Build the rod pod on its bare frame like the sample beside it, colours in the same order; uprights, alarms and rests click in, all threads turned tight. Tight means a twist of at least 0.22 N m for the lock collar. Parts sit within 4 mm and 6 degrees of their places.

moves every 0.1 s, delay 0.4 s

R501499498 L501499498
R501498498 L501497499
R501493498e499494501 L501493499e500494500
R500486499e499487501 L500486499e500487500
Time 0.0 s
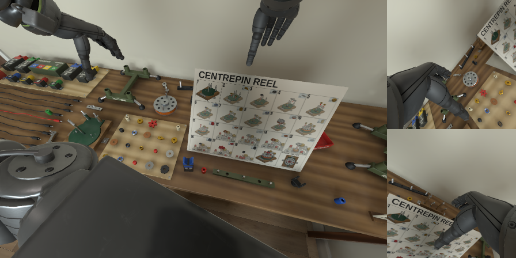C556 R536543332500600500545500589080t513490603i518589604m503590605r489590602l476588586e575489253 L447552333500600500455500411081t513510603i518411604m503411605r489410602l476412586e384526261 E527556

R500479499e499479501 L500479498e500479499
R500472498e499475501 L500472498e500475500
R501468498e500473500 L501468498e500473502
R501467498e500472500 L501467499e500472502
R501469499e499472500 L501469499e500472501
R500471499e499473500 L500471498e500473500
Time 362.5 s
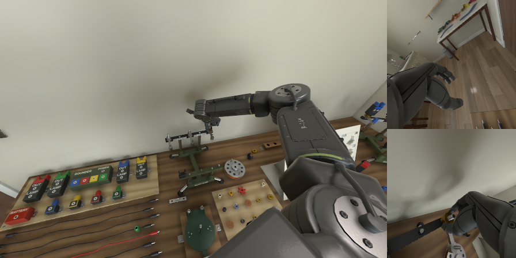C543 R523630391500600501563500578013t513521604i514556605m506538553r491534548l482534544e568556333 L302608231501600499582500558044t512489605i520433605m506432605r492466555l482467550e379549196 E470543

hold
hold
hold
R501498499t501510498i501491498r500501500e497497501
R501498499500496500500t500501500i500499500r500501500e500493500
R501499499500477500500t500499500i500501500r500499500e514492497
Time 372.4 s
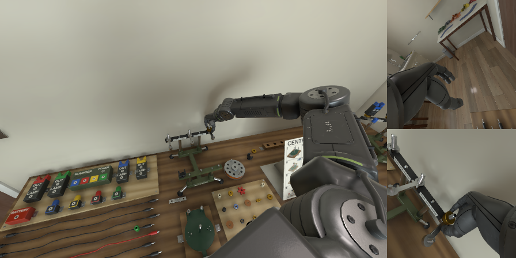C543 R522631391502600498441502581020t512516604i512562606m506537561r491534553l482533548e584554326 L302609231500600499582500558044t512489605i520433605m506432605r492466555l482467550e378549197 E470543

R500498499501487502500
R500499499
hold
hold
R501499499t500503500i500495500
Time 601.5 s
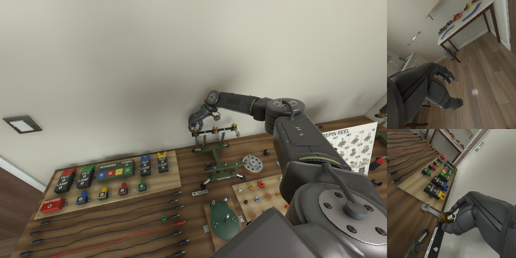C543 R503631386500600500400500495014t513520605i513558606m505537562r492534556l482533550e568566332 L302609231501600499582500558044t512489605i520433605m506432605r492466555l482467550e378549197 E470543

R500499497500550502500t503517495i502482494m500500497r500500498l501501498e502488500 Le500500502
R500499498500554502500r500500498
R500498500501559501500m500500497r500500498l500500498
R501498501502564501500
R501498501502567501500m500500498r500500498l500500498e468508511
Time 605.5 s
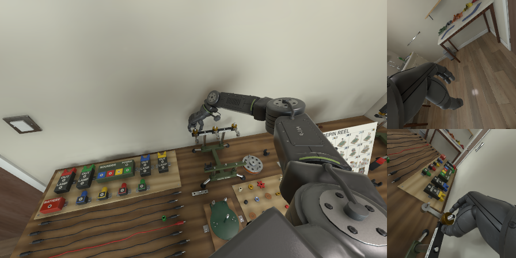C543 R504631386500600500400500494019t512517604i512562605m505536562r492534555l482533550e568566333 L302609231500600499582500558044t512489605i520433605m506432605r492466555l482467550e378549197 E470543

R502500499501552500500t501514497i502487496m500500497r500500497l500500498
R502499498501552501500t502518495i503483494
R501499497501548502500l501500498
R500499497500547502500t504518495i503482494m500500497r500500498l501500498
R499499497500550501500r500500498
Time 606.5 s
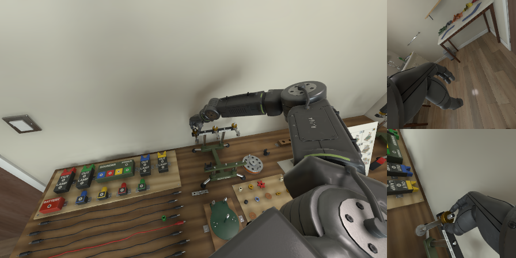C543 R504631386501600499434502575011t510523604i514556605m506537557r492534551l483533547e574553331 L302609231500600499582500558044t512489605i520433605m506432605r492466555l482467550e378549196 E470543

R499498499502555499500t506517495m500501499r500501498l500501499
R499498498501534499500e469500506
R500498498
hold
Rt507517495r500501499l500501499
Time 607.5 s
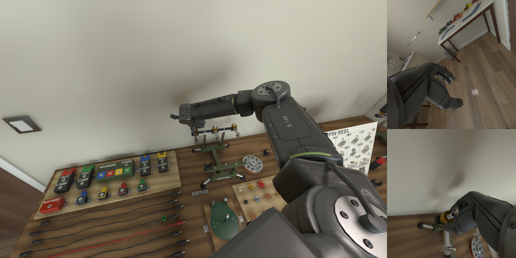C543 R504631387500600500547500588012t512523604i514556605m506538553r492535547l482534544e556556336 L302609231500600499582500558044t512489605i520433605m506432605r492466555l482467550e378549196 E470543

R501499499500455499500t500498500i501501500e532494494
R502499499499440500500t501498500i501501500
R502499499499434500500t500497500i500503500e539492489 Le500499503
R503500498499433500500t500497500
R502500499499434501500e524499491
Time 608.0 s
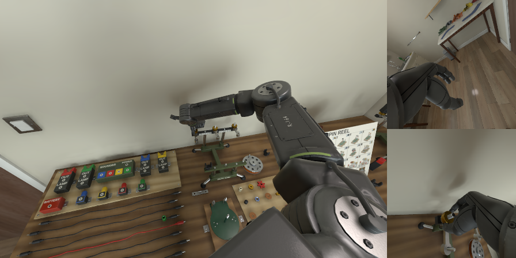C543 R504631387501600500540499592015t511521604i513559606m506538553r492534548l481534544e558555336 L302609231501600499582500558044t512489605i520433605m506432605r492466555l482467550e379549197 E470543

R502499500500440501500
R501498502501446502500e509511496
R501498502501450502500i501499500
R501498501500449502500t500499500i500499500m500500502r500500501l501500501
R501498500500443501500t501499500m500499505r500500503
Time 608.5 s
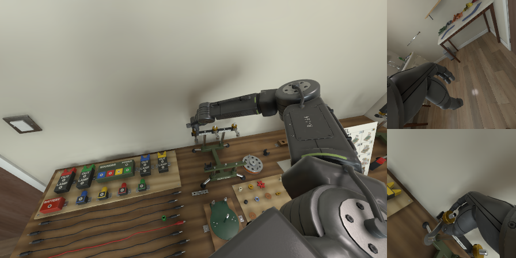C543 R504631386502600498454502589020t511518604i514563606m506538553r492534548l481534544e572553332 L302609231501600499582500558044t512489605i520433605m506432605r492466555l482467550e378548197 E470543

R500498499500441502500m500500505l501499504
R499499498500456503500m500500505l500499504
R499499498500475503500i499500499m500500504r500500502
hold
Ri499500500m500500502r500500502l500500502
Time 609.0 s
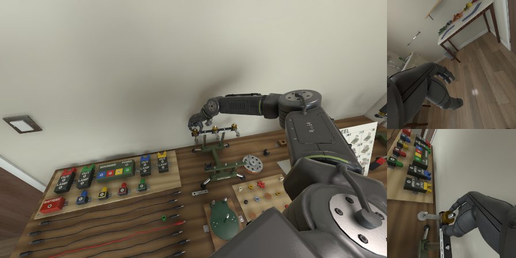C543 R504631387503600500406503533020t512517604i514562606m506537555r492534549l482534545e574560331 L302609231500600499582500558044t512489605i520433605m506432605r492466555l482467550e378548197 E470543

hold
Rr500500503
Rt500505500i500495500
R501500499500501500500i500494500
R501499499500502500500i500494500
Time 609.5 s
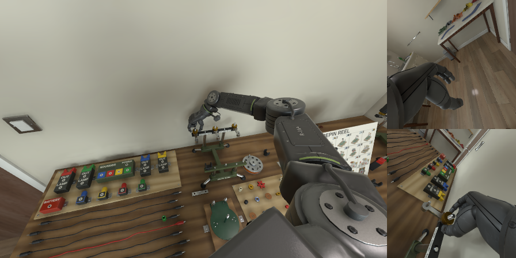C543 R504631386500600500400500494020t512516604i513562605m506537561r492534552l482533549e568566332 L302609231501600499582500558044t512489605i520433605m506432605r492466555l482467550e379548197 E470543

R501499499t500504500i500499500
R501499499500514499500t501504499i501494498
R501500499500533499500t501511497i502488496m500500498r500500498l501500498e518485495
R501500499501548499500t502517495i503481494m500500497
R501499498501553500500r500500498
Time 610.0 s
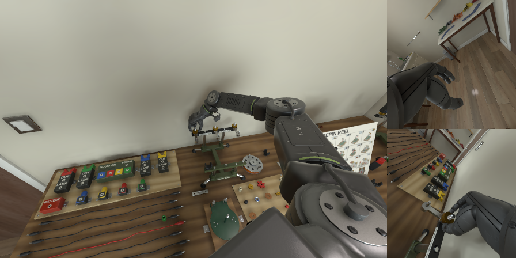C543 R504631386500600500400500495015t512520604i512558606m506537562r492534555l482533550e568566332 L302609231501600499582500558044t512489605i520433605m506432605r492466555l482467550e379548197 E470543

R501499497501551502500m500500497r500500498l501500498
R501499497501548502500t504517495r500500498
R501499498500548502500m500500497r500500498l500500498
R500499499501553501500r500500498l500500498e491495504
R500499500501558501500
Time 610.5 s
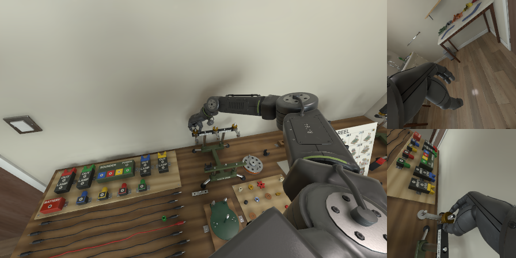C543 R504632387503600500408503538012t511522604i514556605m506537559r492534553l483533548e574560331 L302609231501600499582500558044t512489605i520433605m506432605r492466555l482467550e378549197 E470543

R500498500502562500500t505516496m500500498r500500498l500500498
R500498500502553500500
R500498499502534500500
R501499499m500501498r499501499l500501499
hold
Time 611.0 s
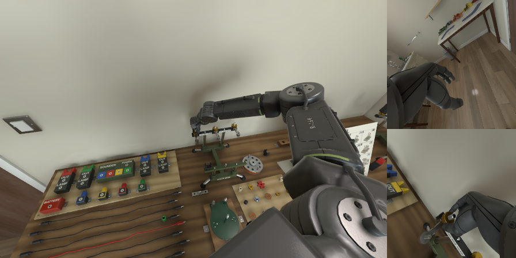C543 R504632386501600499456502590012t511522604i514556605m506537556r492534550l483533545e573554331 L302609231500600499582500558044t512489605i520433605m506432605r492466555l482467550e378548197 E470543

R501499499500502499500
R501499499t505517495i501484495r500501499l500501499
hold
hold
hold
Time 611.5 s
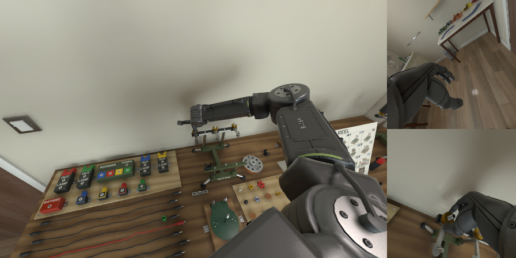C543 R504631386500600500501500600012t512522604i514556605m506538553r492535548l482534544e567556333 L302609231501600499582500558044t512489605i520433605m506432605r492466555l482467550e379548197 E470543

hold
R501498499e497498501
Re497496501
hold
hold
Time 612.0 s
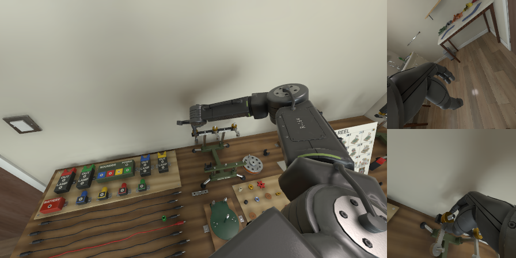C543 R504631386501600500502500600013t513522604i512556605m506538553r492535547l482535543e567556334 L302609231501600499582500558044t512489605i520433605m506432605r492466555l482467550e378548197 E470543

R501499498
hold
hold
R501499499500499500500t502513496i502487496
R501499499500496500500t501504499i501496499
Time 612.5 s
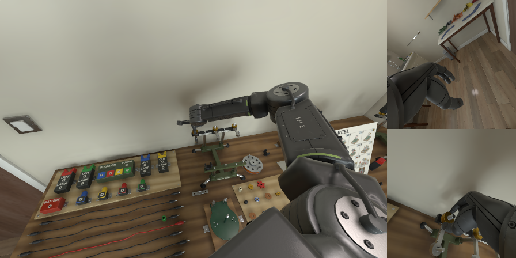C543 R504631386501600500502500600013t513522604i512556605m506538553r492535547l482535543e566555334 L302609231500600499582500558044t512489605i520433605m506432605r492466555l482467550e378548197 E470543

R501499499500479500500t500499500i500501500
R501499499499460500500t500499500i500501500
R501499499499445500500t500498500i500501500e523494493
R502499498499440501500t500498500i500501500
R502499499500443501500t500496500i500503500e512499496
R502498501501448502500
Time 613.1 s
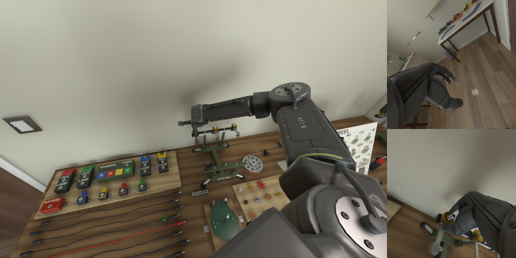C543 R504631386501600500490500600015t513520604i512558605m506538553r492535547l482535543e568555333 L302609231501600499582500558044t512489605i520433605m506432605r492466555l482467550e379548197 E470543

R501498502501451502500
R501498501501450502500
R501499500500446501500m500499504r500499504l501498502
R500499498500444502500t499500500m500500505r500499503l500498505
R499498498500457502500m500500505r500498503l500499503
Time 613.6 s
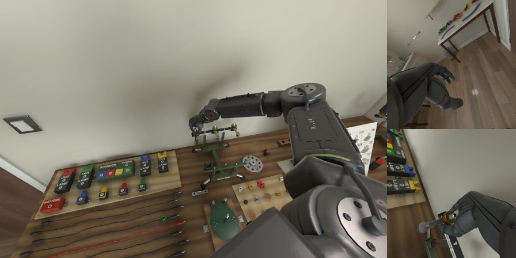C543 R504631386502600499423502563021t513517604i512562605m506538553r492535547l482535543e575554331 L302609231501600499582500558044t512489605i520433605m506432605r492466555l482467550e378548197 E470543

R499498498500475502500m500500505r500499504l500500502
Rl500500501
Rm499499504
Rm499500501r500500502l500500501
Rm500500501l501500501
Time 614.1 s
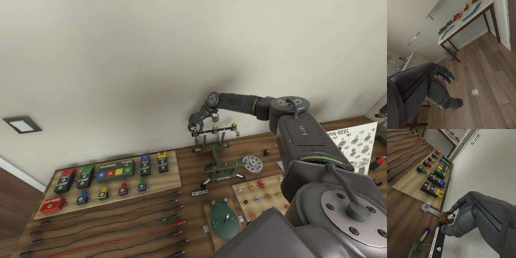C543 R504631386501600500400501500021t513516604i512562605m506538558r492534551l482533546e570564332 L302609231500600499582500558044t512489605i520433605m506432605r492466555l482467550e378548197 E470543

R502493496l501500501
R503480492l500500501
R507475478l500500502e524482493
R513482461 Le500503501
R516498456
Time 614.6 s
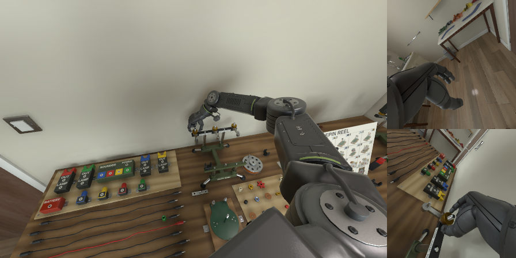C543 R503631386500600500400500495021t513516604i512562605m505537562r492533555l482533548e568565333 L302609231500600499582500558044t512489605i520433605m506432605r492466555l482467550e378548197 E470543

R514515466
R511520483
R509517495
R508508500
hold
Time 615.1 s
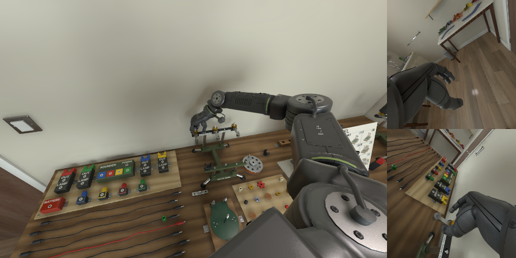C543 R507625375501600501400501496021t513516604i512562605m506537562r492533555l482533550e579560329 L302609231501600499582500558044t512489605i520433605m506432605r492466555l482467550e378549197 E470543

hold
R502499499
hold
hold
hold
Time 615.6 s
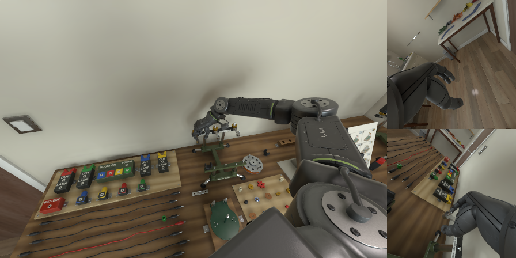C543 R510630373500600500400500496021t513516604i512562605m506537562r492533555l482533550e583562326 L302609231501600499582500558044t512489605i520433605m506432605r492466555l482467550e378549196 E470543

hold
R499488499
R496479502e495491504
R490477515
R485485529
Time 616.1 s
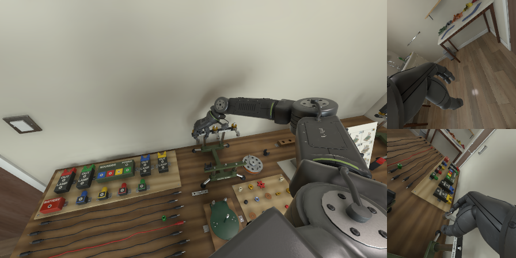C543 R510630373500600500400500496021t513516604i512562605m506537562r492533555l482533550e583562327 L302609231501600499582500558044t512489605i520433605m506432605r492466555l482467550e378549197 E470543

R483499536500500501500
R485511534
R491519523500500501500
R496521511
R500515503
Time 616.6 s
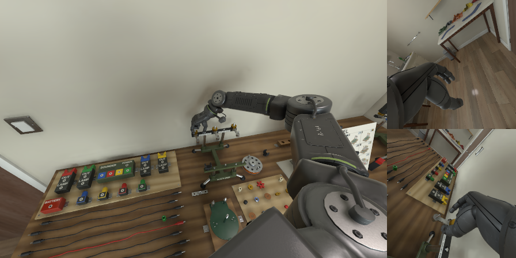C543 R506625379500600500400500495021t513516604i512562605m506537562r492533555l482533550e579561329 L302610232500600499582500558044t512489605i520433605m506432605r492466555l482467550e378549197 E470543

hold
hold
hold
hold
hold
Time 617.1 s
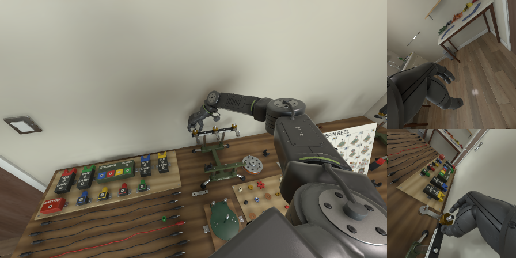C543 R503631386499600499400499495021t513516604i512562605m506537562r492533555l482533550e568566332 L302610231500600499582500558044t512489605i520433605m506432605r492466555l482467550e378549196 E470543

Rt500502500i500497500
R502500499500501500500t500505500i500494500
hold
R502500499500502499500t500504500i500494500
R501500499500502499500t500499500i500498500
R501499499500505500500t501509498i502489497m500500499r500501499l500500499
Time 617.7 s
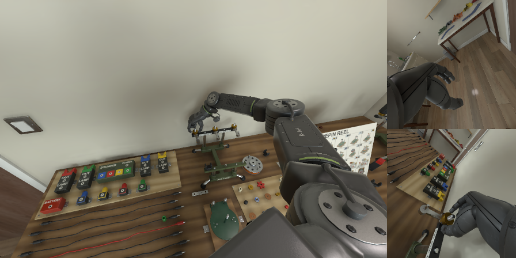C543 R503632386500600500400500495020t513517604i512562605m506537562r492533555l482533550e568566332 L302610231501600499582500558044t512489605i520433605m506432605r492466555l482467550e378549197 E470543

R502500500500521500500t502519494i504481493m500500497r500500498l500500498e512490498
R502500500500538500500t502525491i504476490r500500497l501500498
R502499499501549500500m500500497l501500498
R502499498501550500500t504524492i503477491m500500497r500500498l501500498
R501498498501543502500r500500498l500500498
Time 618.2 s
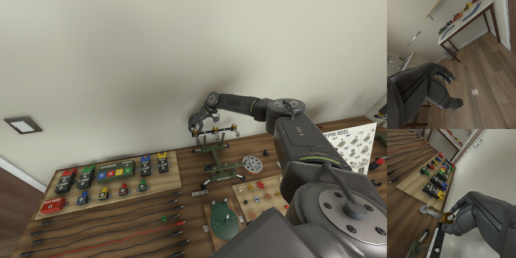C543 R503632386500600500400500498014t513520604i512556606m506537562r492533555l482533550e568566332 L302610231501600499582500558044t512489605i520433605m506432605r492466555l482467550e378549197 E470543

R501499498500536502500m500500497r500500498l500500498
R501499498500531501500e499492501
R500499498500529500500t507523492m500500498r500500498l500501498
R500499499500529500500
R501499499500529500500t508523492i502476490m500501498r500501498
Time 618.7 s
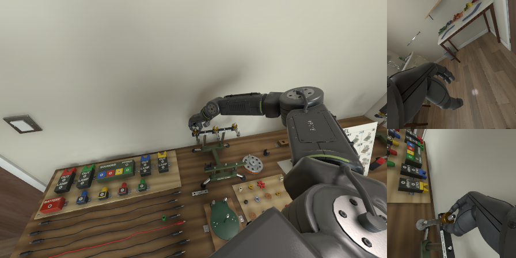C543 R504631387501600500416501554011t511522604i515555605m506537557r492533551l483533547e575556331 L302609231501600499582500558044t512489605i520433605m506432605r492466555l482467550e378549197 E470543

R501499499500529500500
R501499499501529500500
R501499499501529500500
R501499499500528500500t508524492r499501499l500501499
R501499499500497500500
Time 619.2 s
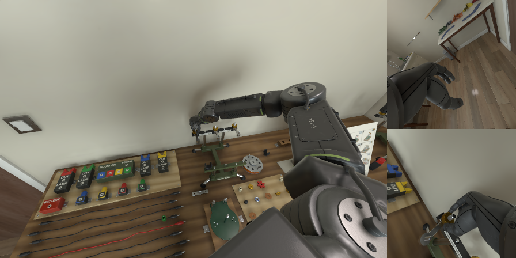C543 R504631386500600499445501584011t510522604i514556605m506537554r492534549l482534544e574554331 L302609231500600499582500558044t512489605i520433605m506432605r492466555l482467550e378549196 E470543

hold
hold
hold
Rt507524491i503477491r500501499
Rt505519494i502481494r500501500
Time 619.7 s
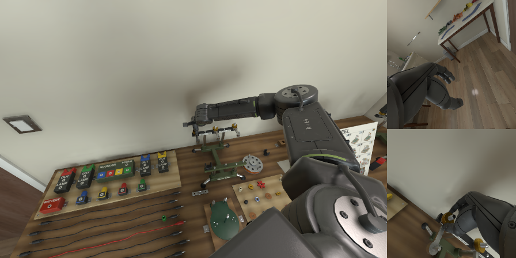C543 R504631386500600500476500597012t510522604i514555605m506538553r491535547l482535543e572556332 L302609231501600499582500558044t512489605i520433605m506432605r492466555l482467550e379549196 E470543

Rt502508498i501493498
R501499498500500500500t500499500i501500500r500499500
Ri501501500
R501499499500498500500t501498500i501501500
R502499499500483500500t501498500i500501500e502495500
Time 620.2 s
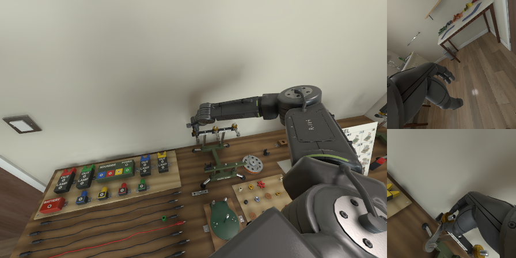C543 R503631386500600500464500593012t512522604i512556605m506538553r491536547l482535543e573556331 L302609231500600499582500558044t512489605i520433605m506432605r492466555l482467550e378549196 E470543

R502500499499465500500t500496500i500503500
R502499499499454500500i500503500
R501498500500452501500
R501498501501454501500t500499500
R501498502501453501500i500499500m500499503r500500502l500500501
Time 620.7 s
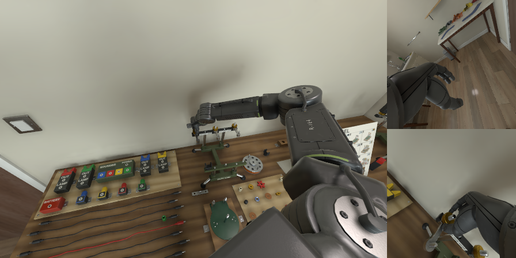C543 R503631386500600500460500592016t512520604i513559605m506538553r491535547l482535543e574556331 L302609231501600499582500558044t512489605i520433605m506432605r492466555l482467550e378549197 E470543

R501499500500449501500i499500500m500500505r500499505l500499503
R500499499500446502500m500500505r500499504l501498503
R499499497500458503500m500500505l501499504
R499498498500475503500m500499504r500500502l500500503
Rm500499504
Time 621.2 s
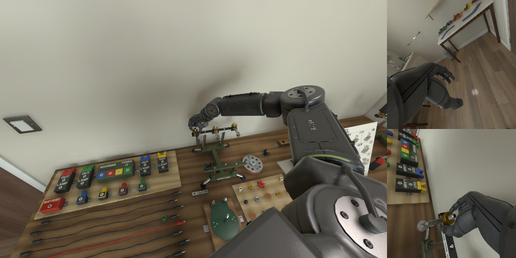C543 R504631387502600499413502549020t512516604i513562605m506538553r491534548l482535543e575557331 L302609231500600499582500558044t512489605i520433605m506432605r492466555l482467550e378549197 E470543

Rm500500502r500500502
Rr500500502l500500501
hold
R501500499r500500502
hold
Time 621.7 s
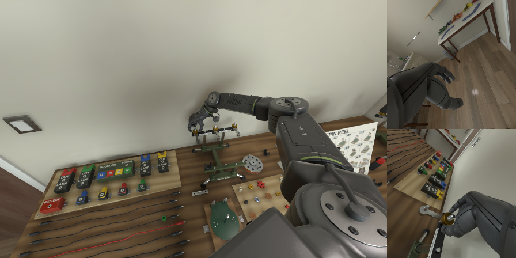C543 R504631386500600500400500500020t512516604i512562605m506537561r492534553l482533548e569565332 L302609231501600499582500558044t512489605i520433605m506432605r492466555l482467550e379549196 E470543

R502501499
R503502500501501499500
R503502500
hold
hold
hold
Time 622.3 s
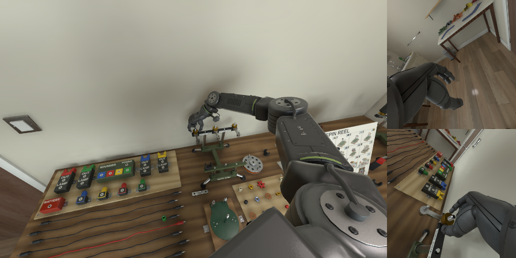C543 R503631386500600500400500500020t512516604i512562605m506537562r492533556l482534549e569565332 L302609231501600499582500558044t512489605i520433605m506432605r492466555l482467550e378549197 E470543

hold
R501499499500501500500t500505500i500494500l501499501
Rt501510500i501489500
R501500499500502500500t500511500i501489500
Rt501502500i501495499
R502500499500502500500t502515495i503482493m500500498r500500498l500500498
Rt504529487i506469485m500500497
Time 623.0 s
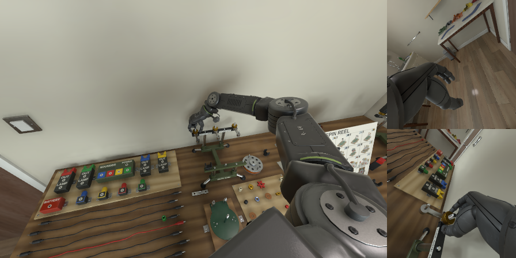C543 R504632387501600500400501501019t512517604i512561606m506537562r492533556l482533549e569565332 L302609231500600499582500558044t512489605i520433605m506432605r492466555l482467550e378549197 E470543

R502500499500502500500t504535482i507464480r500500497
R502499499500503501500t504534483i507465481m500500497l501500498
R501499499500507501500t504536482i508463479r500500498e502495500
R501499499500511500500m500500497r500500498l501500498
R501499499500515500500r500500498l500500498
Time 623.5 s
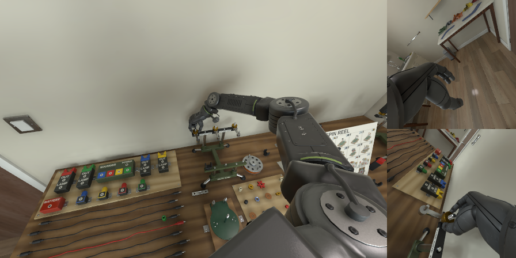C543 R504632387501600500400501503011t513522604i513556605m506537560r492533554l482533549e570565332 L302609231501600499582500558044t512489605i520433605m506432605r492466555l482467550e379549197 E470543

R501499499500517500500
R501499499500518500500m500500498r500500498l500500498
R502499500500518500500
R502499500500517500500
R502499499501517500500t511535482m500501498r500501498l500501499
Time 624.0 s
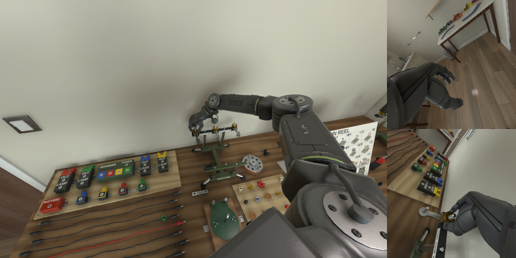C543 R504631386501600500401501514010t511523604i513556605m506537556r492533551l483533546e572563332 L302609231500600499582500558044t512489605i520433605m506432605r492466555l482467550e378549196 E470543

R502499499501517500500
R502499499500518500500
R502499499500518500500t515535482i507463480r500501499l500501499
R503499500500518500500
R503499500500514500500
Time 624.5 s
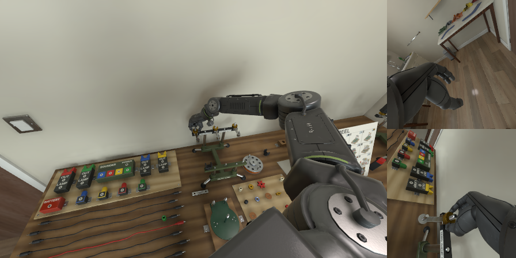C543 R504631387501600500408501538010t506524603i514556605m506537554r492533549l482533544e575559331 L302609231501600499582500558044t512489605i520433605m506432605r492466555l482467550e379549196 E470543

R502499499500498500500
Rt518535482r499501500l500501500
hold
hold
hold
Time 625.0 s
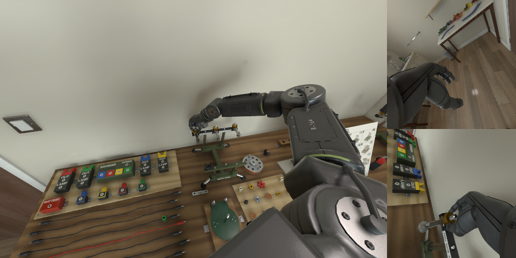C543 R504631386500600500419500559010t505524603i514556605m506538553r492535547l482535543e575555331 L302609231501600499582500558044t512489605i520433605m506432605r492466555l482467550e379549196 E470543

R501499499500505500500t517536480i507464480r500501499
R501499499500508500500
R501499499500508500500
Rt518537480i507464481
hold
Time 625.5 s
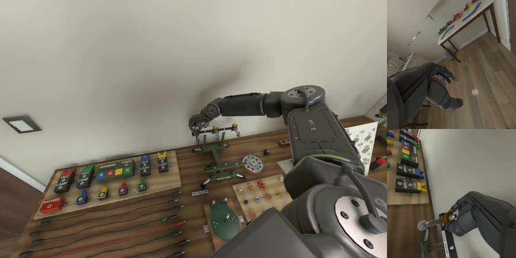C543 R504631386500600500415500553010t507524603i514556605m506538553r491535547l482535543e575556331 L302609231501600499582500558044t512489605i520433605m506432605r492466555l482467550e379549196 E470543

hold
hold
R502499499500506500500
R502499499500511500500
hold
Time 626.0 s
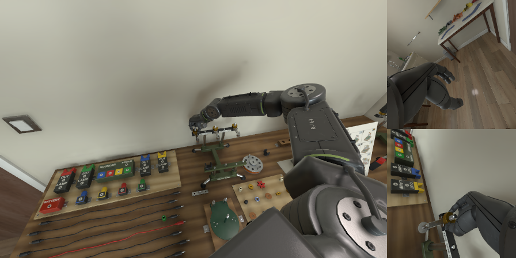C543 R503631386500600500419500559011t507524604i514556605m506538553r491536547l482536543e575555331 L302609231500600499582500558044t512489605i520433605m506432605r492466555l482467550e379549196 E470543

R501499499500507500500
hold
hold
Rt513536480i508465481
hold
